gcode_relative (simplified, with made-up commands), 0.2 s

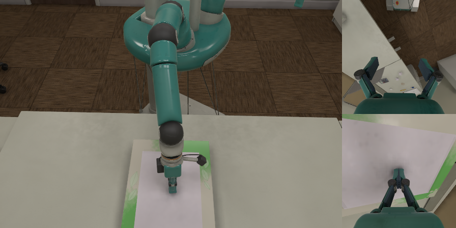R 418 -714 63, 16 -20 -97, 62 -74 26, 0. L 504 -43 453, 0 0 -100, 0 100 0, 96. Camera 647 -1065 920, -37 54 -75, 83 56 0

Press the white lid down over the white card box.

T1 G91 G1 X-0.1 Y-0.2 Z-0.4
